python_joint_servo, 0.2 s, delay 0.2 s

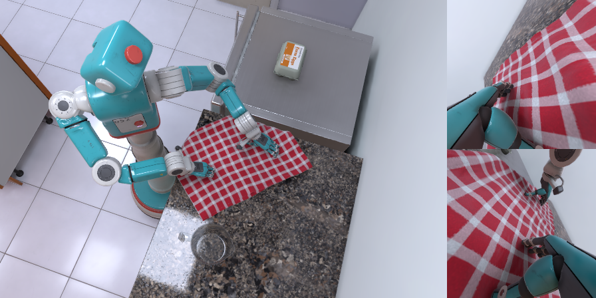R joints 64 -8 -94 80 56 -49 11, 240 185 920, -1 -1 -100, 14 99 -1, 63, tips 10 -7 81, 14 71 82, 3 75 82, -8 70 80, -18 69 67. L joints -31 41 34 109 26 -64 42, 218 419 907, 0 0 -100, -67 -74 0, 63, tips 10 25 70, 13 -87 70, 2 -88 70, -8 -88 68, -20 -83 54. Torso joints 441. Camera 614 129 2122, -34 12 -93, 27 96 3
right.servo_j([1.119, -0.139, -1.646, 1.397, 0.971, -0.861, 0.190])
right.gripper.move(0.063)
right.move_thumb(0.010, -0.007, 0.081)
right.move_index(0.014, 0.071, 0.082)
right.move_middle(0.003, 0.075, 0.082)
right.move_ring(-0.008, 0.070, 0.080)
right.move_little(-0.018, 0.069, 0.067)
left.servo_j([-0.543, 0.716, 0.602, 1.896, 0.454, -1.118, 0.728])
left.gripper.move(0.063)
left.move_thumb(0.010, 0.025, 0.070)
left.move_index(0.013, -0.087, 0.070)
left.move_middle(0.002, -0.088, 0.070)
left.move_ring(-0.008, -0.088, 0.068)
left.move_little(-0.020, -0.083, 0.054)
torso.move(0.441)

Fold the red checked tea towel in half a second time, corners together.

right.servo_j([1.044, -0.079, -1.650, 1.609, 0.649, -1.038, 0.621])
right.gripper.move(0.053)
right.move_index(0.014, 0.070, 0.082)
right.move_middle(0.003, 0.064, 0.084)
right.move_little(-0.018, 0.069, 0.068)
left.servo_j([-0.418, 0.847, 0.441, 1.779, 0.604, -0.998, 0.553])
left.move_thumb(0.011, 0.025, 0.070)
left.move_middle(0.004, -0.085, 0.073)
